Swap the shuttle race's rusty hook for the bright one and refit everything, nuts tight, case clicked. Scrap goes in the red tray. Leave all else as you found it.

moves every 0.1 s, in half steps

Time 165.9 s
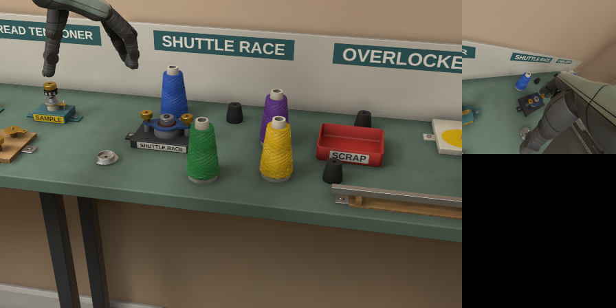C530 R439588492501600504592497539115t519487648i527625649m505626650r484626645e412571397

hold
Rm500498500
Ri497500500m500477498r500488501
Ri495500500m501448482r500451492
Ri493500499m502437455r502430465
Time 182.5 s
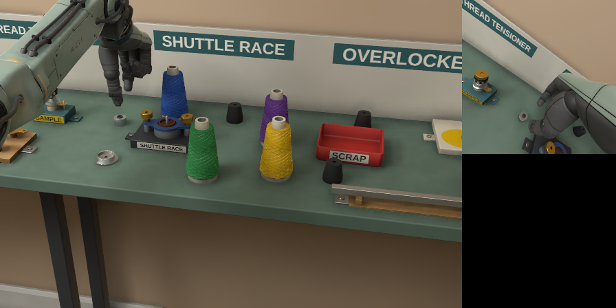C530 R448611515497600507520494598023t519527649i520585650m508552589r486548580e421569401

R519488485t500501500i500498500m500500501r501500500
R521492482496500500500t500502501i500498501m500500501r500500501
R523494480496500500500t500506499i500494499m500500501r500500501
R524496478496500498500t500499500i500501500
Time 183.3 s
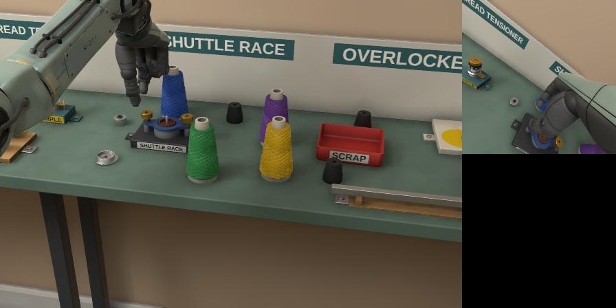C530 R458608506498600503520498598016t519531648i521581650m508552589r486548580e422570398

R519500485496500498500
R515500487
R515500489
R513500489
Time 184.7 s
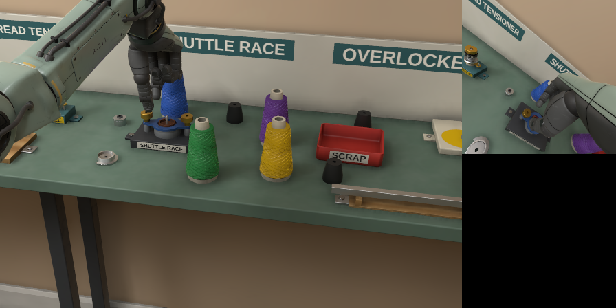C530 R464609501500600500520500598016t519531648i521581650m508552589r486548580e423570397

R494502500
R488508503
R484518503
R484528501
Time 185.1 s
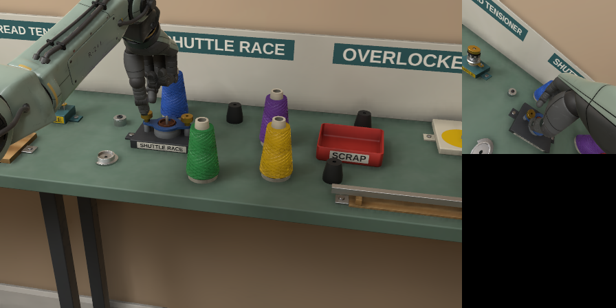C530 R462611502500600500520500598016t519531648i521581650m508552589r486548580e422570396

R488530501
R498526500t500501500
R520514497t500500501i499500500
R533506490t501511498i501490498m500500499r500500499
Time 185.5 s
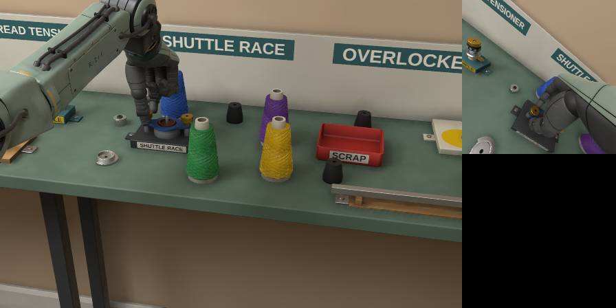C530 R464616501500600500520500598015t519532649i520580650m508552589r486548580e422571395

R520500474t500501500i499500500m499500500r501500500
R499500462t500501500i500499501m500500501r500500501
R487500483t501512497i502490498m500500499r500500499
R481500513t500499500i500501500m501500500r499500500
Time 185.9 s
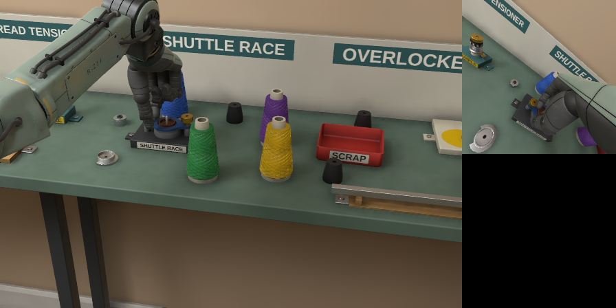C530 R464616497500600500520499598004t520542647i521577650m508552589r487548579e421571392

R474500522i500499500m500500501
R463498515m500500501r500500501
R464498497
R469498490i501494499
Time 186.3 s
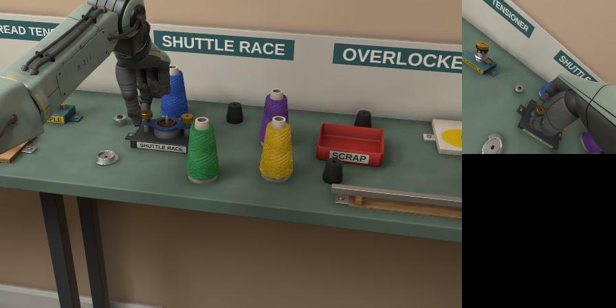C530 R458616499500600500520500598014t520534648i520584651m508552590r486548580e420571392

R486502527i501492498
R505504566i501491498
R515502545i500498500
R518500499i500501500
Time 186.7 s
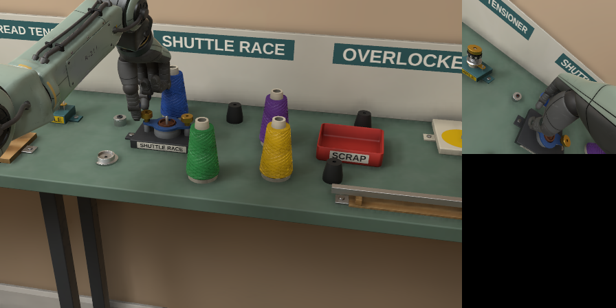C530 R458616507500600499520501598012t523532649i521576650m508552590r486548580e422570399

R523496480t497503500i500502501
R531496484t494502500
R534498502t492503499
R531498510t492506499
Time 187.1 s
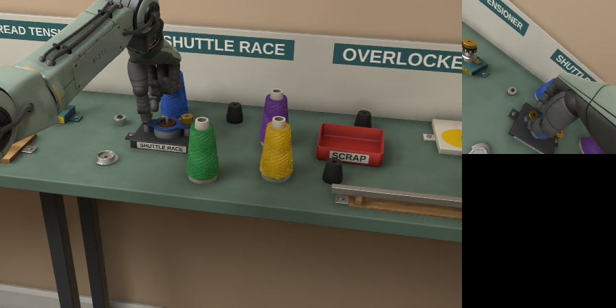C530 R464616505500600500520500598018t519528650i521578651m508552590r486548580e423570398

R514500475t495509498
R497502434t499509499
R485502453t502502500
R480500501t503498500
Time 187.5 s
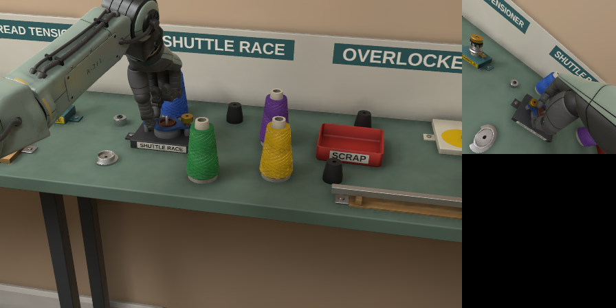C530 R464616497500600501520499598010t517537648i520580651m508552590r486548580e421571392

R476500522
R465500517i501496498
R464498497i501495498
R471496490i501494498
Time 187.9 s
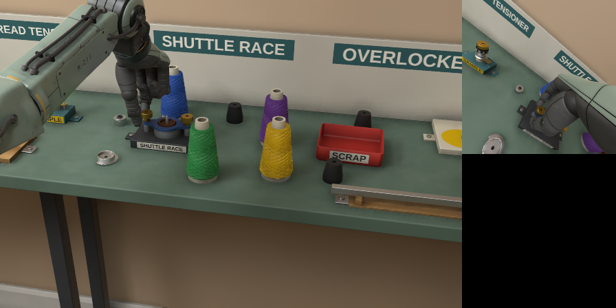C530 R458616499500600500520500598014t519535648i520583650m508552590r486548580e420571392

R488500527i501492499
R505504566i501491499
R513504545i500498500
R518502499i499502500
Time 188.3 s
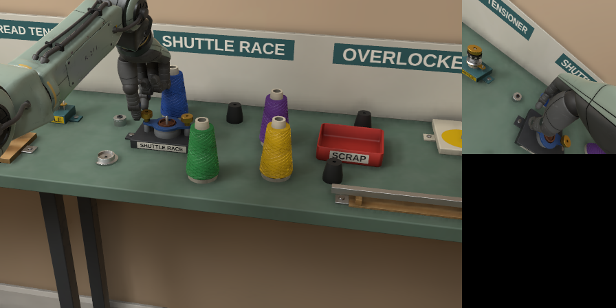C530 R458616507500600499520501598012t523533649i521575649m508552590r486548580e422570399

R524496478i499503501
R531496482t495502500
R534498502t492502500
R533498510t492505499
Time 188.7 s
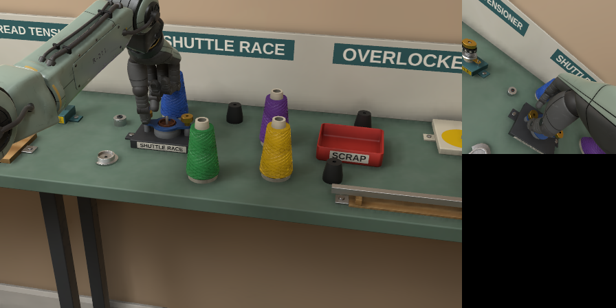C530 R464616505500600500520500598018t520527650i520578650m508552590r486548580e423570398

R516500473t494510499
R495504434t498509499
R485502455t501502500
R482498501t503498500
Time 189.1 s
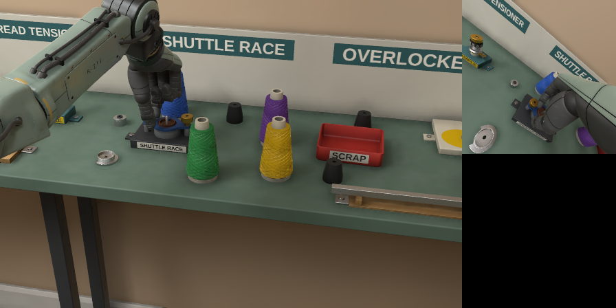C530 R464616497500600501520499598010t517537649i520581651m508552590r486548580e421571392

R475500520
R465500517i501496499
R464498497
R471496488i501494498
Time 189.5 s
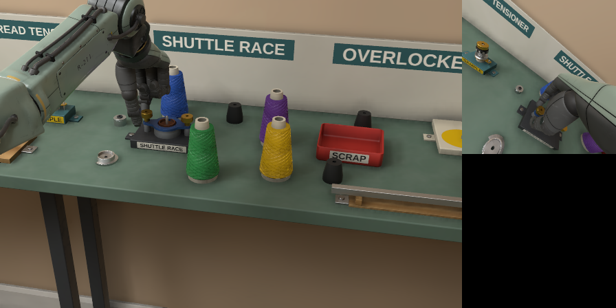C530 R458616499500600500520500598014t519535649i520583651m508552590r486548580e420571392

R488502527i501492498
R505504566i501492498
R513502545i500498500
R518502499i499502501
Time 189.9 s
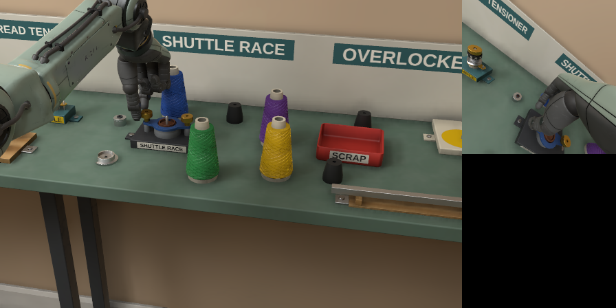C530 R458616507500600499520501598012t522532649i521575650m508552590r486548580e422570399

R524498478
R531496482t495502499
R536496501t492502499i500501500
R533498518t492505499
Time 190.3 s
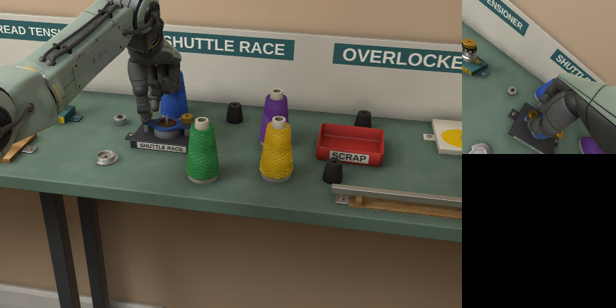C530 R464616505500600500520500598018t519528650i521577650m508552590r486548580e423570398

R519498517t494509498
Rt499510498
hold
Rt502503500
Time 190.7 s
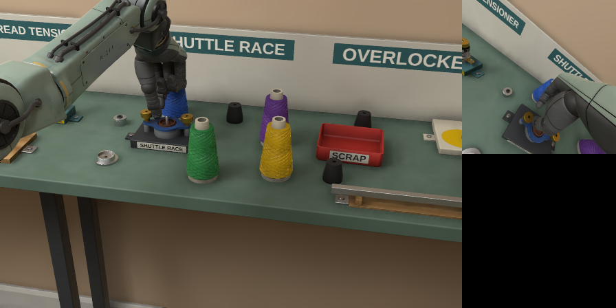C530 R466615506500600500520500598008t515537648i521578650m508552590r486548580e425569400

Rt503502500
Rt504500500
R496502478t504500500
R491504436t505499501
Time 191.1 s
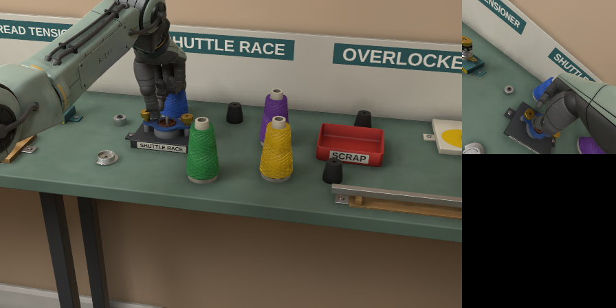C530 R465616503500600500520500598008t518538648i521578650m508552590r486548580e424570399

R487504437t504498501
R485500481t501498501
R479500516t499498500
R469500520i501496499
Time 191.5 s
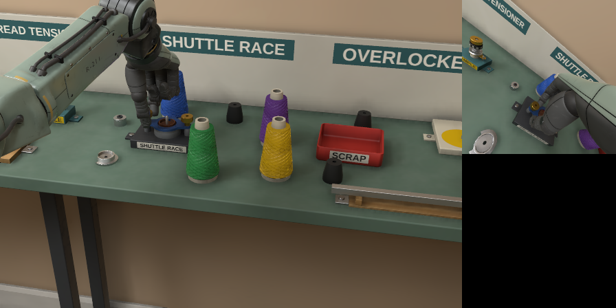C530 R462616499500600500520500598013t520535649i520582651m508552590r486548580e421571393

R466498506i501494499
R469498486
R480500503i501493498
R496504552i501490498
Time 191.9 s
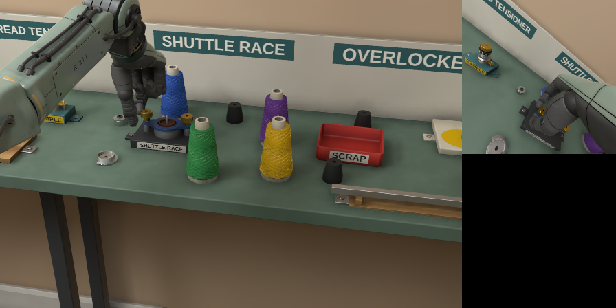C530 R457616501500600500520500598011t520535648i521577650m508552590r486548580e419571392

R510504561
R518502521i500501500
R521498486500500500500i499503501
R528496478t496502500i499503501
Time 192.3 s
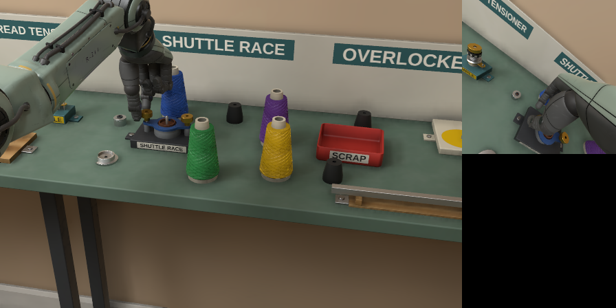C530 R460616505499600499520501598012t526533649i521576650m508552590r486548580e422570398

R533496490t493501500
R535498512t491504499i500501500
R524500496t492507498
R504502450t496510498
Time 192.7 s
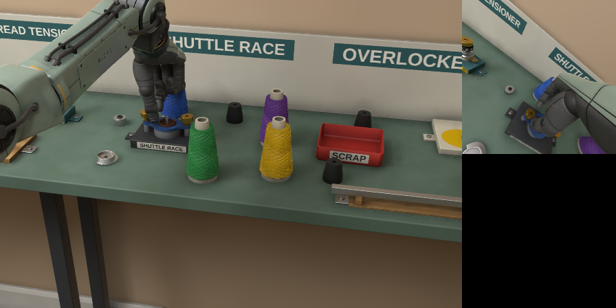C530 R465616504499600500520501598013t516532649i521577650m508552590r486548580e424570399

R490502439t501505499
R484498479t503500500
R481500513t503498501
R471502520t502498501i501495499
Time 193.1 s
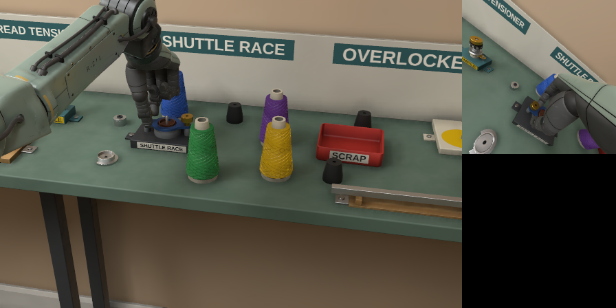C530 R462616499500600500520500598013t518535649i520582651m508552590r486548580e421571393

R464500507i501494499
R467496486
R478498504i501493499
R496504552i501491498
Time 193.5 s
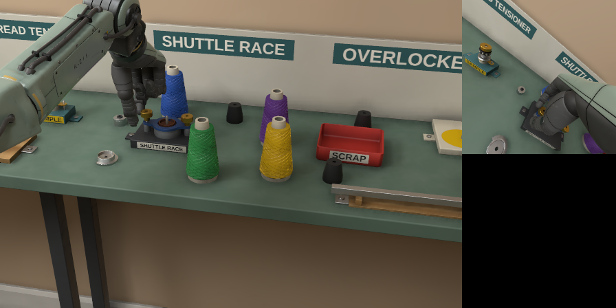C530 R457616500500600500520500598012t519535649i521579650m508552590r486548580e419571392

R510504561
R517502519i500501500
R521498484i499503501
R528496478t496502499
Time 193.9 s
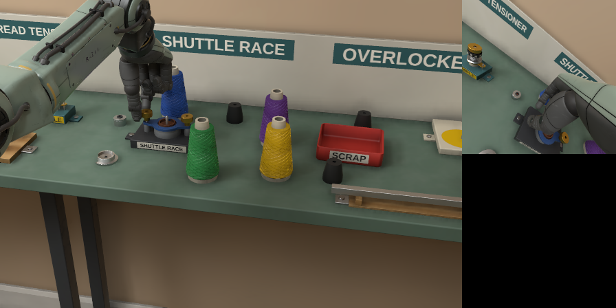C530 R460616505499600499520501598012t526534649i521577650m508552590r486548580e422570398

R533496492t493501499
R535498512t492503499
R524500494t493507498
R504502448t497509498
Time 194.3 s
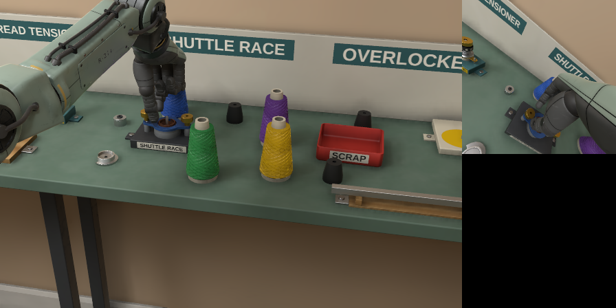C530 R465616503499600500520501598011t517534648i520577650m508552590r486548580e424570399

R490502439t501503499
R482500479t503500501
R479500514t503499501
R471502520
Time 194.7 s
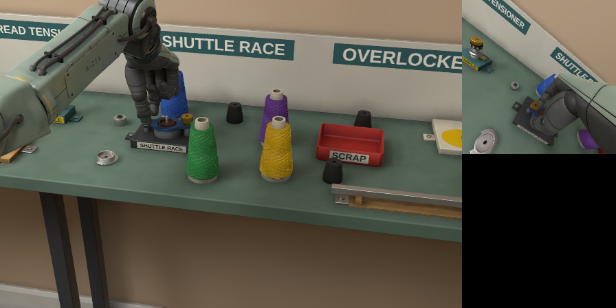C530 R462616499500600500520500598013t519535649i520582651m508552590r486548580e421571393

R466500506t501499500i501494499
R469498488i501494498
R482500503i501494498
R498504552i501494498
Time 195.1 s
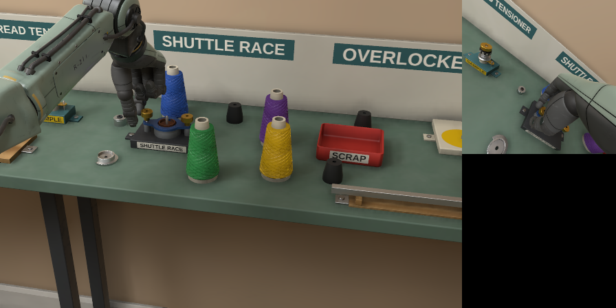C530 R457616501500600500520500598011t520534649i521576649m508552590r486548580e419571392

R511504563
R516502521i500501501
R521498484i499502501
R528496476t496502500
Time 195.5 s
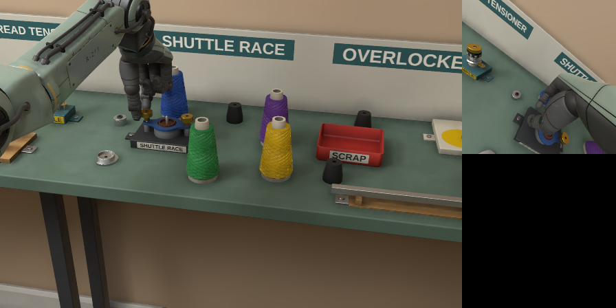C530 R460616505499600500520501598009t528536648i521577650m508552590r486548580e422570398

R533496490t492500500
R537498509t488500499
R533498512t488503498i500502500
R522498496t492508497
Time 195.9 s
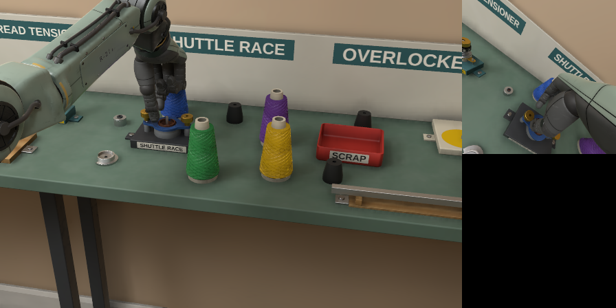C530 R466616505499600500520500598014t516532648i521578650m508552590r486548580e424569400

R505498482t498505499
R486500475t503500500
R477502482t505499501
R471502494
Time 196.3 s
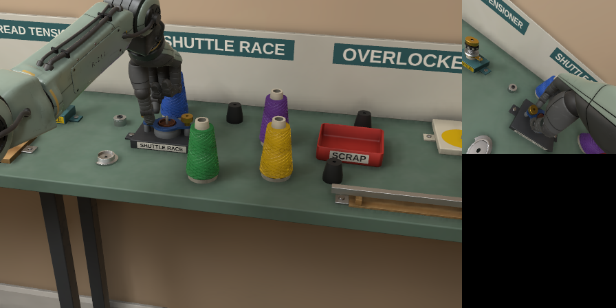C530 R464616501500600500520500598013t518533648i521579650m508552590r486548580e423570396

R478502504
R488502503
hold
hold
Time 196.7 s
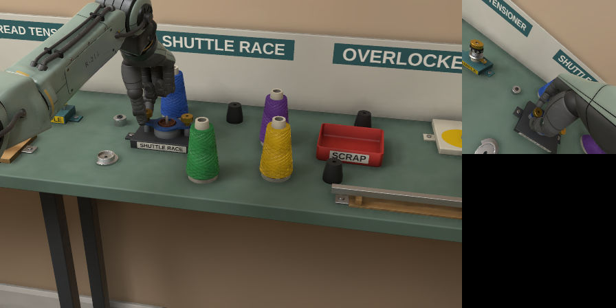C530 R461616502500600500520500598014t519533649i521579650m508552590r486548580e421571395

hold
hold
R502498500
R504498500t500502500i500499500
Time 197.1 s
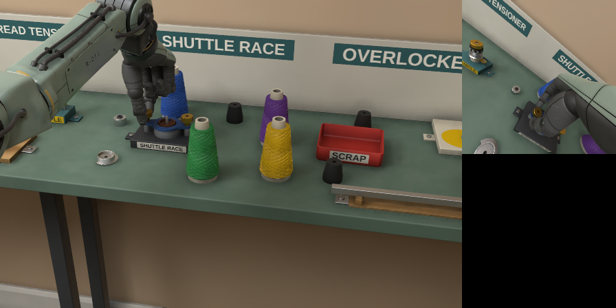C530 R461616502500600500520500598014t519533649i521579650m508552590r486548580e421571395

Rt500505500i500496500
hold
Rt500504500i500496500
Rt500499500i500496500
Rt500502499i500498499
Rt501509498i501492498m500500497r500500497
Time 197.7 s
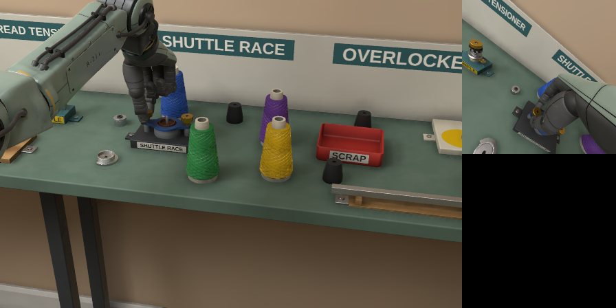C530 R461616502500600500520500598008t519536649i521575650m508552590r486548580e422571395

R500500500t502516495i503486495m500499496r500500496
Rt502517495i503484495
R500496500t502517495m500500496r500500496
R500494500i502484495m500500496
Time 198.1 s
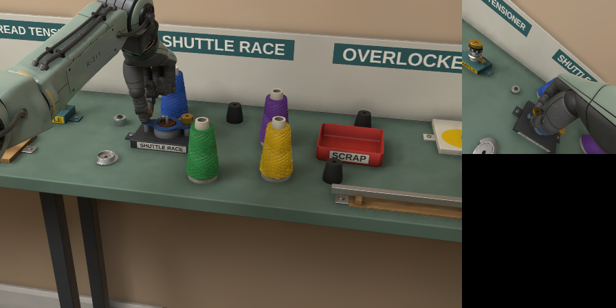C530 R461616502500600500520500598005t519539648i522574650m508552585r486548575e422571395

R500492500m500500496r500500497
R500492500m500500496r500501497
R500492500
Rm500500496r500501497
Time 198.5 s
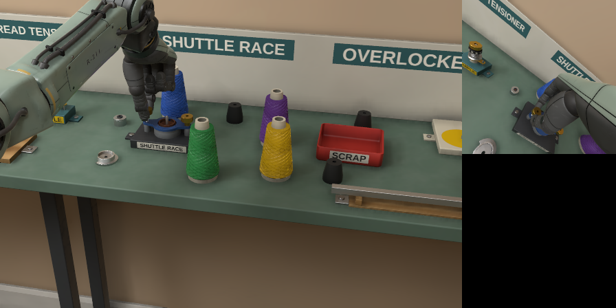C530 R461614502500600500520500598005t519539648i522573650m508552580r486549571e422571396

hold
Rm500501497r500501497
R500500500
R500496500
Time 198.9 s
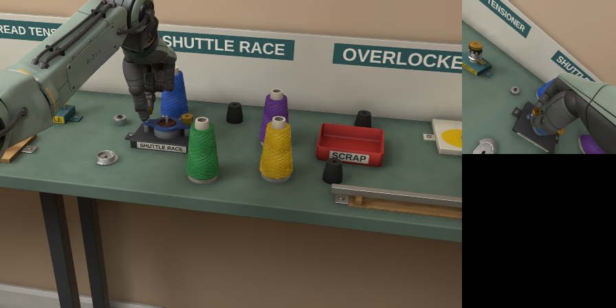C530 R461615502500600500520500598005t519539648i522573650m508553576r486550568e422571396

R500490500m500501499r500501499
R500486500
R500486498
R499482490
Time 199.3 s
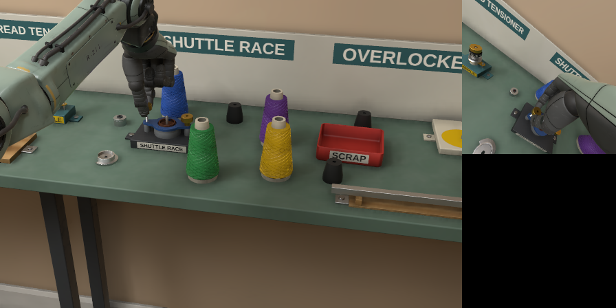C530 R461612502500600500520500598006t519539648i522573650m508554576r486551567e422570396

R498478476
R497482452
R497490430
R496502418
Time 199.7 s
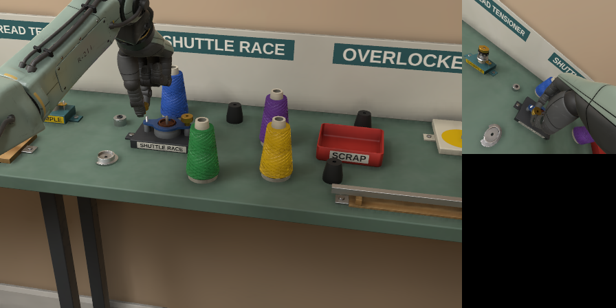C530 R461608494500600500520500598006t519539648i522573650m508554576r486551567e419572388

R494514418
R495532434
R497548454
R498554474
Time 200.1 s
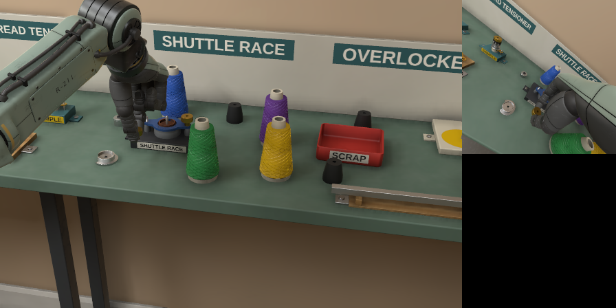C530 R460615477500600500520500598006t519539648i521573650m508554576r486551567e412573376

R501550488
R500540496
R500528498t503516495
R500520500
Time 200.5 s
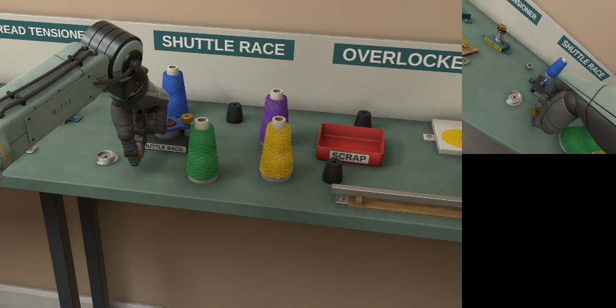C530 R460624475500600500520500598006t520539648i521573650m508554576r486551567e410573374

R500516500
R500510500
hold
hold
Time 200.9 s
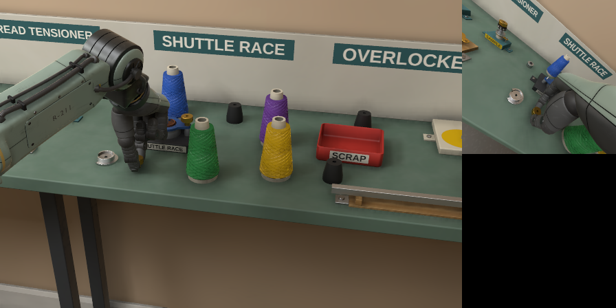C530 R460626475500600500520500598006t521539648i521573650m508554576r486551567e410573374

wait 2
Rt501508498i501492498
Rt500501500i500499500
Rt500499500i500501500
hold
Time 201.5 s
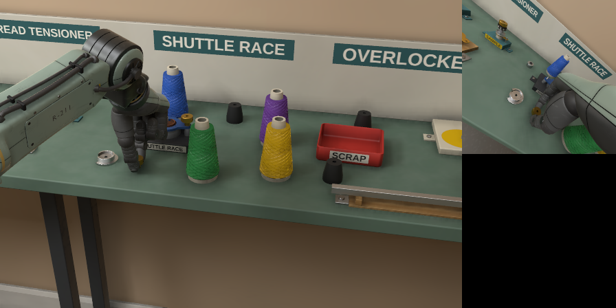C530 R460626475500600500520500598008t521537649i521575650m508554576r486551567e410573374

Rt500499500i500501500
hold
Rt500495500i499505500m500500501r500500501
Rt500494500i499506500m500500502r500498506
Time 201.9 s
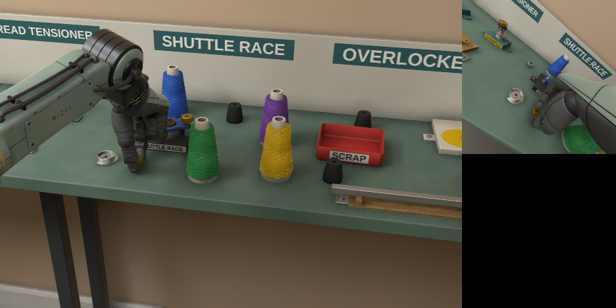C530 R460626475500600500520500598011t520535649i521577650m508554576r486551567e410573374

Rt499495500m500498509r500497508
Rm500499510r500497508
Rr500499506
Rm499501505r500500504
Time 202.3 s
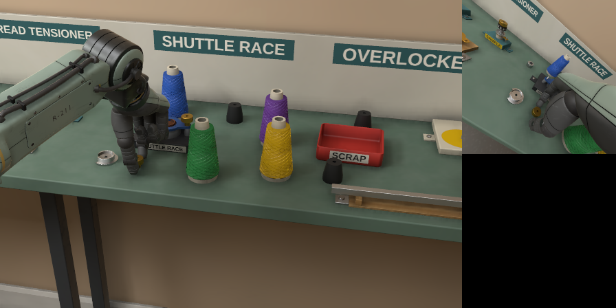C530 R460626475500600500520500598018t520531649i520582650m508552586r486548577e410573374

R500494500
R500486500
R500472500m500500502r500500501
R500456502
